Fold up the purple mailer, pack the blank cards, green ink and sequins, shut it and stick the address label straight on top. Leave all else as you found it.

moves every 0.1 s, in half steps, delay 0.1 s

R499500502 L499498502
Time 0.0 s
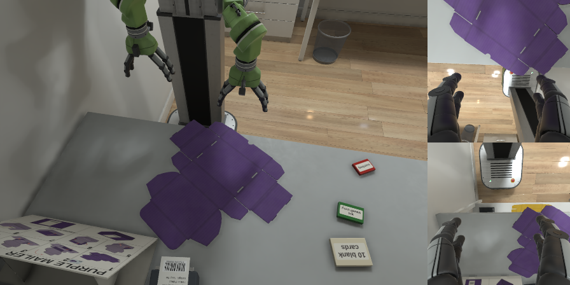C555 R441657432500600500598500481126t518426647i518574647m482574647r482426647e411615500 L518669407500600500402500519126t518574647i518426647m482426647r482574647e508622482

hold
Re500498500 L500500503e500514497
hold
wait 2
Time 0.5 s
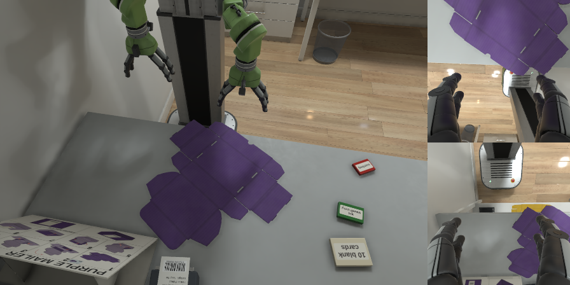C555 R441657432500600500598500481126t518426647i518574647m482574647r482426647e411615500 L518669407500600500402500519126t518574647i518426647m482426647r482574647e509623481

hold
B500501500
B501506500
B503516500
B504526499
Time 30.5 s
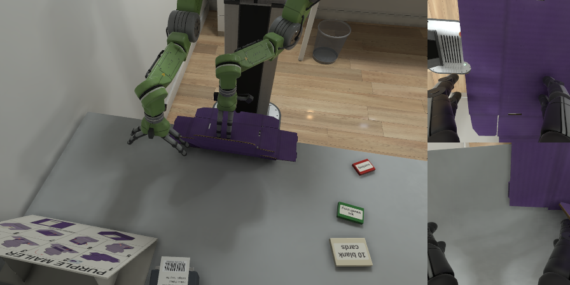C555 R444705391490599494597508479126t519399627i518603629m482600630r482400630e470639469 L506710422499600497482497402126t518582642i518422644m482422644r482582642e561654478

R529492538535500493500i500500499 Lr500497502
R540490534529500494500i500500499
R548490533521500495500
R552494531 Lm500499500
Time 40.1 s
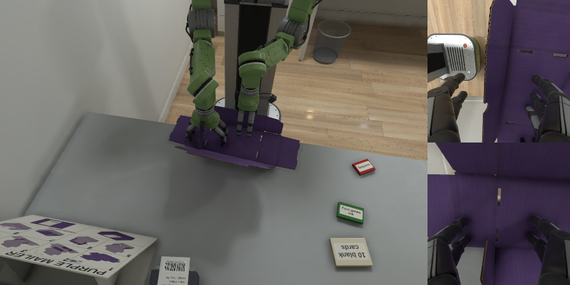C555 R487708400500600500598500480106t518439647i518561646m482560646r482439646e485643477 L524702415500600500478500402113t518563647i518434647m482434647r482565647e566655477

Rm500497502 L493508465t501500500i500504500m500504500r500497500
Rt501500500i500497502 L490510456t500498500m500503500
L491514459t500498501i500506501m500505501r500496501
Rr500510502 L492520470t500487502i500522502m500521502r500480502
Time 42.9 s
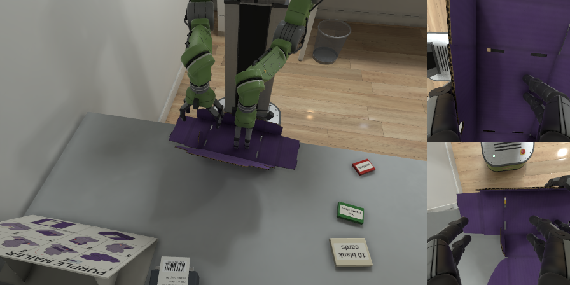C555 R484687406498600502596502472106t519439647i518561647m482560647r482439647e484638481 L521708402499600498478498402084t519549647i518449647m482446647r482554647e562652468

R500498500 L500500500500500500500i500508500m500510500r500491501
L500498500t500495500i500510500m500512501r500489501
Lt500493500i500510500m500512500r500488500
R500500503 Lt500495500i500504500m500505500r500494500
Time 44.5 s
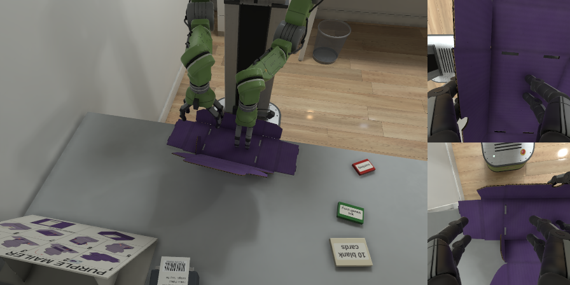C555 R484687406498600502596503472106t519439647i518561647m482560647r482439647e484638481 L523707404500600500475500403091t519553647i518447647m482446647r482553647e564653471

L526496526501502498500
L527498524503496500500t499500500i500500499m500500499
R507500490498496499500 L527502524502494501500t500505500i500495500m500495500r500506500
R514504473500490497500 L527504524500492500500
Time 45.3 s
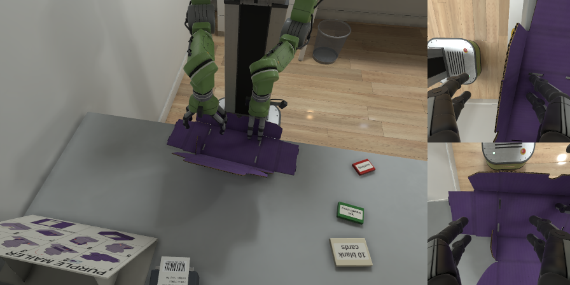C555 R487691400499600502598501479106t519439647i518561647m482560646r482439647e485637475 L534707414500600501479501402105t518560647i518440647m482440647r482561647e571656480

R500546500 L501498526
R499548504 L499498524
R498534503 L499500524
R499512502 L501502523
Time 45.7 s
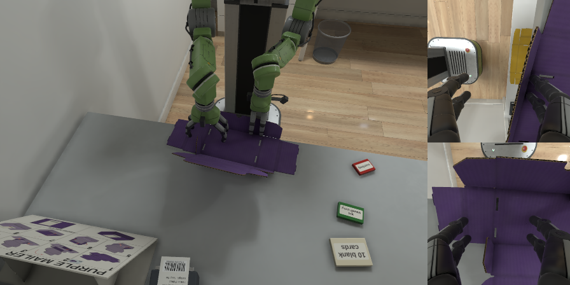C555 R488701399500600502598501480106t519439647i518561647m482560646r482439647e485640475 L535707419500600500480500402105t518561647i518439647m482439647r482561647e573657485

L502502524
L501500526
L501500526
L501500523
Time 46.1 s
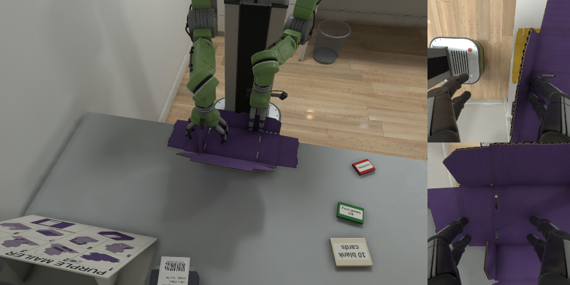C555 R488702399500600502598500480106t519439647i518561647m482560646r482439647e485641475 L535707425500600500480500402105t518561647i518439647m482439647r482561647e575658490

L500500517
Lr500499500
hold
L500500503
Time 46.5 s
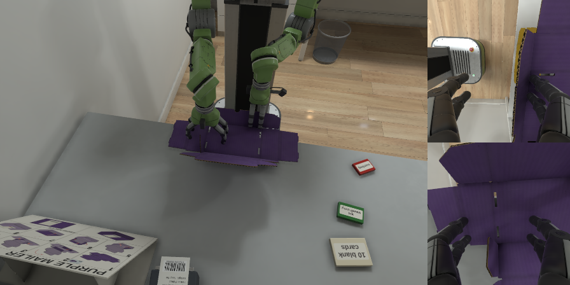C555 R488702399500600502598500480106t519439647i518561647m482560646r482439647e485641475 L535707427500600500480500402105t518561647i518439647m482439647r482561647e576658491

hold
R502512497500496500500 L489494492500496500500
R501530488500492503500 L472484474500492500500r500499500
R501536488500492503500 L462482460500494500500
R500532493 L463488453
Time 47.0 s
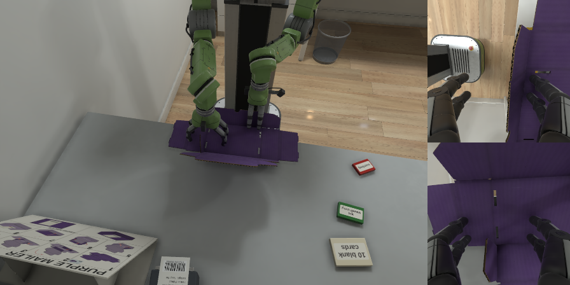C555 R488706398499600502599501483106t519439647i518561647m482560646r482439647e485641473 L532706425500600500483500401105t518561647i518439647m482439647r482561647e574657488

R499526502 L467494451
Ri500499500 L469496450
R500524507 L477498451
Rm500499501 L485502452
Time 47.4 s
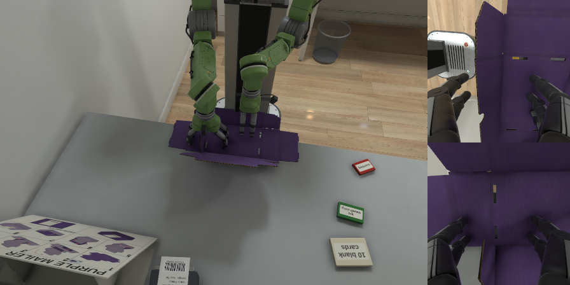C555 R488708396500600500599500485107t519439647i518562646m482561646r482439646e485641472 L525704414500600501484501401105t518561647i518439647m482439647r482561647e566654477

Ri500498501 L490506456
L494510461
L496518472m500501500
Rt499501499r500501500 L498528486
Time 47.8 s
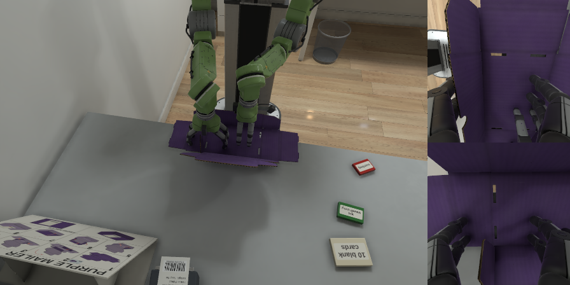C555 R488708396500600500599500485107t519439647i518562646m482561646r482438646e485641472 L522705405500600501484501401106t518561647i518438647m482438647r482561647e562652469

Ri500498501m500500501 L499526494
Rm500500502r500502501
Li500502500m500502500r500502500
Ri500497501
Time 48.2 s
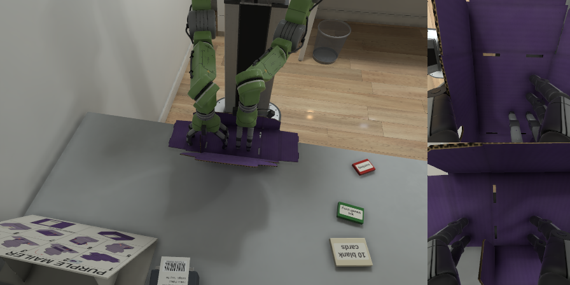C555 R488708396500600500599500485106t518440646i518562646m482561646r482439646e485641472 L522708403499600500484499401107t518561647i518438646m482438646r482560646e562652468

Rt501499501 Li500503501m500502501
R500496507i500497501 Li500502501r500502501
R500454507 Lm500502501
R499412502i500499500m500499500 Lr500503501
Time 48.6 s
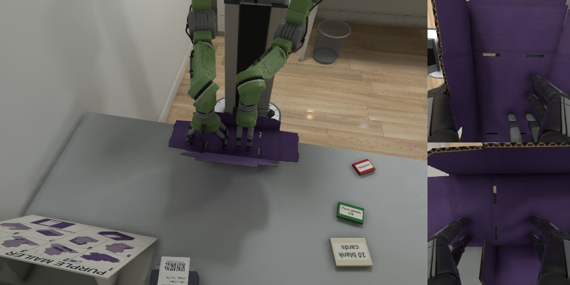C555 R488707397500600501599500485105t519439647i518560647m482562647r482440647e485641473 L522708403499600499484499401106t518561647i518439646m482438646r482559646e562652468

R494398508i500501500m500499499r500499500 Lr500505500
R478422533m500500499 Li500502501r500506500
R457458563502500504500i500502499 Lr500507500
R444486580502500507500 Li500502500
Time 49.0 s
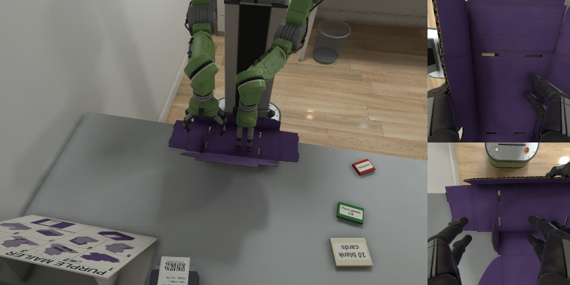C555 R486689400499600501599501485105t519439647i518560647m482560647r482440647e485637476 L522708403499600498484498401106t518561647i518439647m482439647r482558647e562652469

R440496585502500507500 Lr500507500
R439496584 Lr500504500
R439496587501500506500 Lr500502500
R440506585500500507500
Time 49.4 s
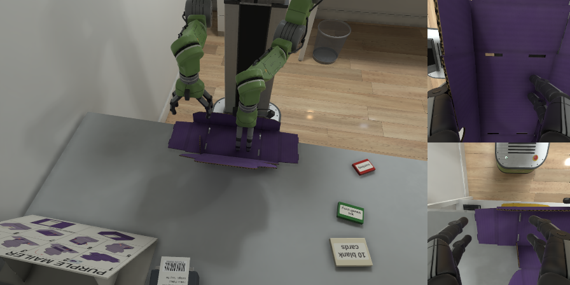C555 R471686420495600500599505485106t519439647i518561646m482561647r482439647e481641497 L522708403499600498484498401104t519561647i518440647m482440647r482563647e563652469

R443522582500500507500e502510576 Lr500501500
R450546568499502504500e506514569 Li500499500
R463572550495500504500 Lr500499500
R492572524495500504500
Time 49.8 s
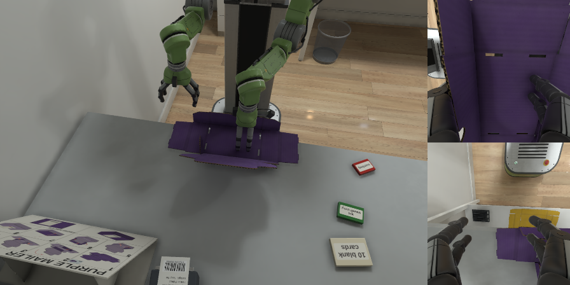C555 R460692435492600499598508485106t519439647i518561646m482561647r482439647e482643509 L522708403499600498484498401105t519561646i518440647m482440647r482564646e562652469

R528546498496500502500 Lr500498500
R534520473
R515502449 Lm500501500r500497501
R506496438 Lm500501500
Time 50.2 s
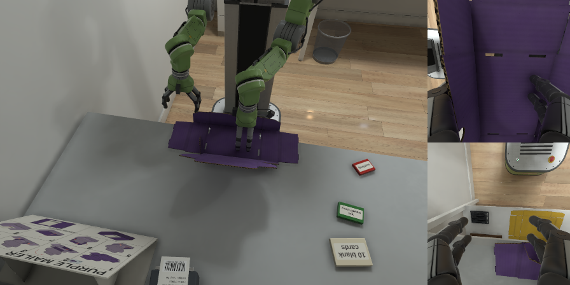C555 R463702434490599496598509485106t519439647i518561646m482561647r482439647e482648510 L522708403499600498484498401106t518561646i518439646m482440647r482564646e562652469

R507494436 Lt500499501m500501500r500496501
R516496437 Lm500499500
R527498443 Lm500499500r500496501
R533496448 Lr500495501
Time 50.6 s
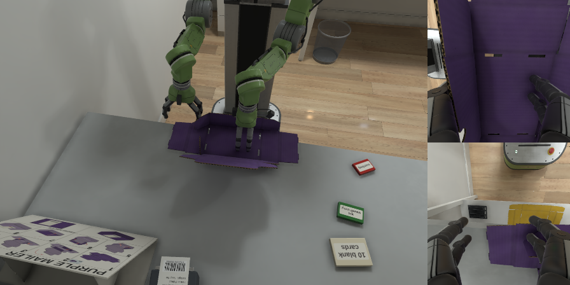C555 R464702421490599496598509485106t519439647i518561646m482560647r482439647e481647500 L522708402500600498484498401105t519561647i518439646m482440647r482563646e562652469

R537496453m500501499
R540498465 Lr500495501
R545502479 Lr500494501
R545504493
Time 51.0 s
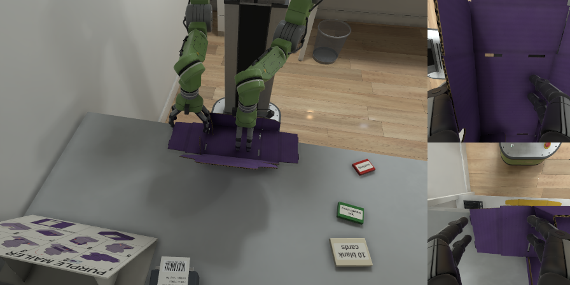C555 R472702411490599496598509485103t519439647i518558647m482561646r482439647e482645490 L522708402500600498484498401105t519561647i518439646m482439647r482563646e562652469

R541506505i500504499 Lt500499500
R535506513i500504500 Lr500494502
R529508518i500504500
R510502510 Lr500493502
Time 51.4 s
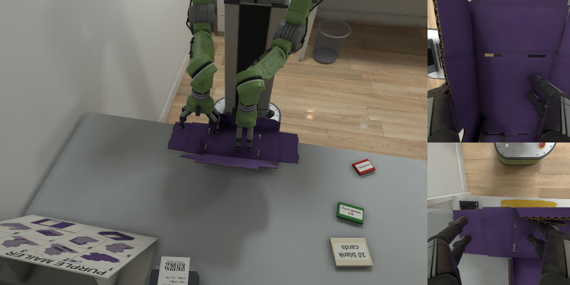C555 R481703411490599496598509485106t519439647i518561647m482561646r482439647e485646491 L522708402500600498484498401106t518561647i518439646m482439647r482562646e562652469

R488498496500500500500 Lm500501500
R460494490i500503499 Li500500501
R429490495t500501499i500502499m500498500r500499499
R437478498501500498500t500504500i500496500m500496501r500503500 Lr500493502
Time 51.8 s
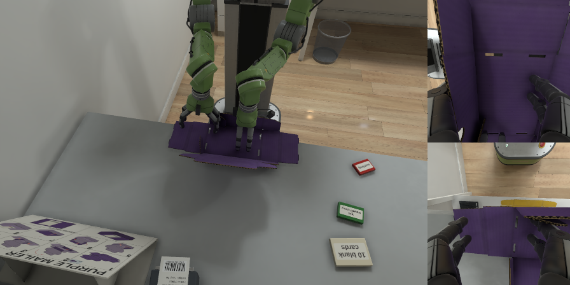C555 R476702411490599496598509484109t519439647i518563647m482561646r482439647e483646491 L522708402499600498484498401106t518561647i518438647m482439646r482562646e563652469

R472462494504500495500t500504500i500494501r500504500 Lm500501501
R497452488504500495500t500504500i500494500m500494500r500505500 Li500502500
R502448487505500496500t500503500i500495500r500504500
R509454487506500495500t500507500i500496500m500496500r500504500 Li500502500r500492501
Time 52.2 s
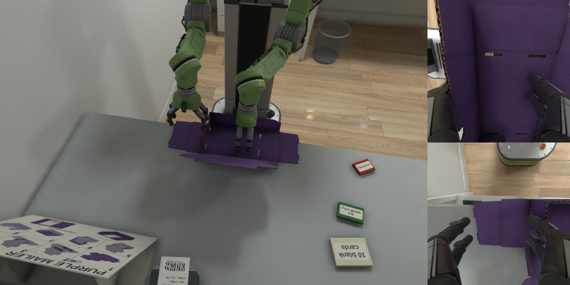C555 R470695410493600497599506484100t519443647i518558647m482557647r482443647e481643488 L522708402499600498484498401106t518561647i518438647m482439647r482562647e563652469

R519464484505500494500t500502500i500495500m500495500r500505500
R527478483t500506500i500495500m500495500 Lm500502500
R533490482500500497500t500507500i500495500m500495500r500505500 Lt499500500
R537498483t500509500i500495500m500495500r500505500
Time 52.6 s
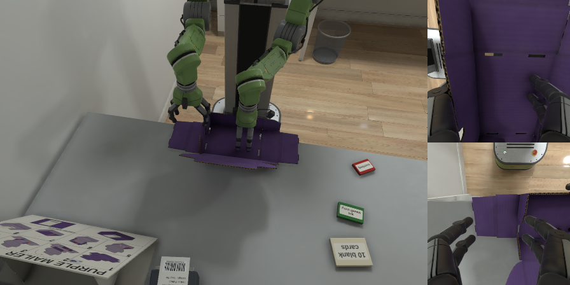C555 R474687407497600500599503485089t519448647i518553647m482551646r482448647e481638482 L522708402499600498484498401105t518560647i518439647m482439647r482561646e563652469

R539498484500500497500t500507500i500494500m500494500r500505500
R539500484t500506500i500490500m500495500r500509500 Lt500501500r500492502
R539500481500500497500t500505500i500495500m500495500r500505500
R527500487i500495500m500495500r500505500
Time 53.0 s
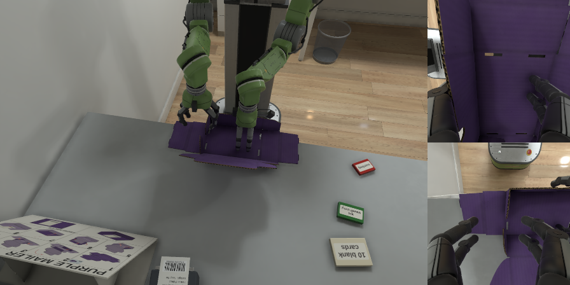C555 R482687403498600500599502484071t519458647i518545647m482545646r482454647e484638479 L522708402499600498484498401105t518560647i518439647m482440647r482561646e562652469

R512500497i500496500r500504500 Lm500499500
Rt500504500i500493500m500494500r500507500
Rt500511498i500484498m500485498r500516498
Rt500499500i500499500m500499500r500501500
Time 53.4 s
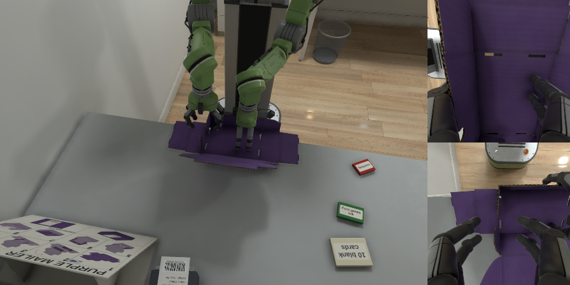C555 R486687401499600500599501485058t519463647i518538647m482538646r482462647e485637477 L522708402499600498484498401105t518561647i518439647m482439647r482561646e563652469

Ri500504500r500496500
Rm500507501
R498500499
Lm500501500r500491502
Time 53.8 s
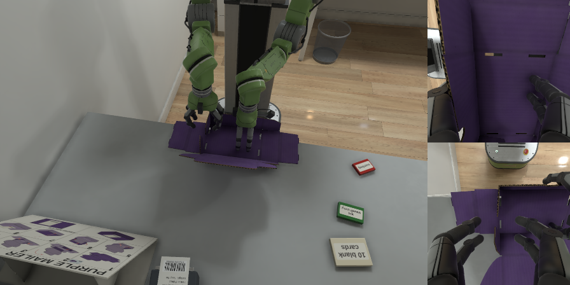C555 R486687401499600500599501484060t519462647i518537646m482537646r482463646e485637477 L522708402499600498484498401105t518561647i518439647m482439647r482561646e563652469

Li500500499
hold
hold
R501506498t500503500i500497500m500497500r500503500 Lr500491503
R501512496500500497500t500504500i500495500m500494500r500506500 Li500500501
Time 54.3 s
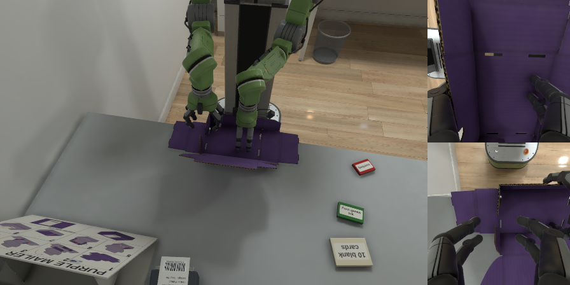C555 R486687401499600500599501484061t519461647i518538646m482538647r482461646e485637477 L522708402499600498484498401105t518561647i518439646m482439646r482561646e563652469

R500516497t500502500i500498500m500498500r500502500
R500516497t500505500i500495500m500495500r500505500 Lr500491502
R501516498500502500500t500505500i500495500m500495500r500505500
R501516498t500505500m500495500
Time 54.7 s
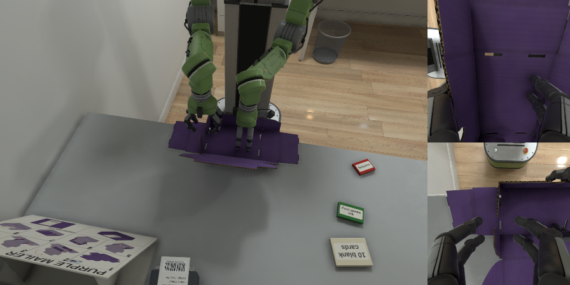C555 R486691400500600500599500484050t519467647i518533646m482533647r482467646e484639476 L522708402499600497484497401106t518561647i518439647m482439646r482561647e563652469

R501520498t500505500i500495500m500495500r500505500
R500522500t500505500i500496500m500495500r500505500
R500524500t500505500i500495500m500495500r500505500 Lr500491501
R500522500t500505500i500496500m500495500r500505500 Lm500500501
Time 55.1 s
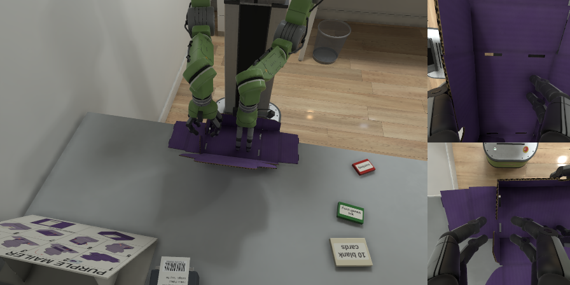C555 R486696400500600500599500484040t519473647i518528646m482527647r482472646e484640476 L522708402499600497484497401106t518561647i518439647m482439646r482561647e563652469

Rt500504500i500496500m500496500r500504500
R500502500i500498500
Rt500506498i500492498m500492498r500508498
Rt500503500i500496500m500497500r500504500 Lm500502500
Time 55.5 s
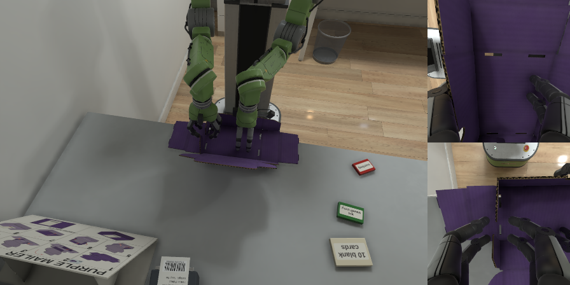C555 R486698400500600500599500484031t519477647i518524646m482523647r482477646e484641476 L522708402499600498484498401106t518561647i518439647m482438647r482561646e563652469

Rt500504500i500496500m500496500r500504500
Rt500503501i500498501m500497501r500503501 Lt500499500m500502500
Rt500504500i500497500m500496500r500504500 Li500501500
Rt500505500i500496500m500495500r500504500
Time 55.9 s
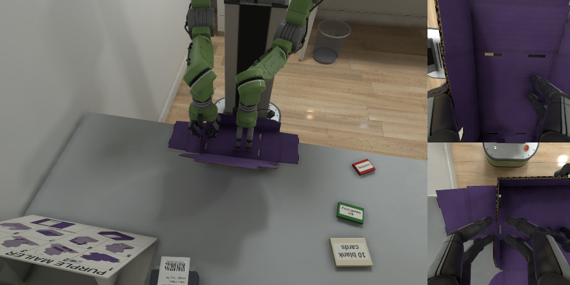C555 R486698400500600500599500484020t519483647i518519646m482518647r482482646e484641476 L522708402499600498484498401106t518561647i518439647m482439647r482561646e563652469

Rt500505500i500496500m500495500r500504500 Lr500491502
Rt500505500i500496500m500495500r500504500 Lt501500500
Rt500505500i500496500m500495500r500504500
Rt500505500i500496500m500495500r500505500
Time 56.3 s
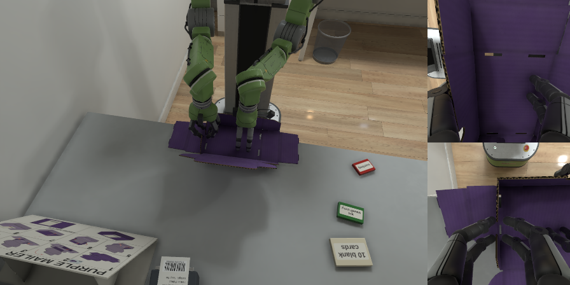C555 R486698400500600500599500484010t519489647i518515646m482512647r482487646e484641476 L522708402499600498484498401105t519561647i518440647m482439647r482561646e563652469

Rt500505500i500496500m500495500
Rt500505500i500496500m500495500r500505500 Lt499500500
Ri500496500m500496500r500505500
Rt500501499i500498499m500497499r500502499
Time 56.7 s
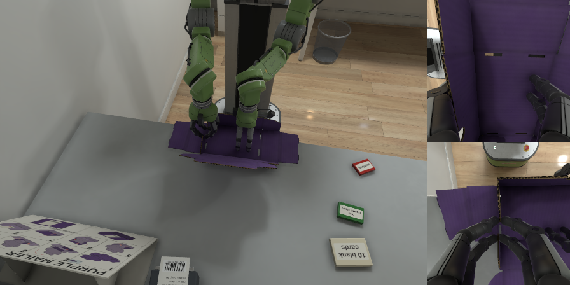C555 R486698400500600500599500484001t519494647i518511647m482507647r482491647e484641476 L522708402499600498484498401105t519561647i518440647m482439647r482561646e563652469

Rt500505497i500493497m500492496r500508496
Rt500509495i500487494m500486493r500513493 Li500499500
Rt500510495i500486494m500485492r500515493
hold
Rm500486493
R500500503 Lt501500500r500491503
R500512503 Li500501500
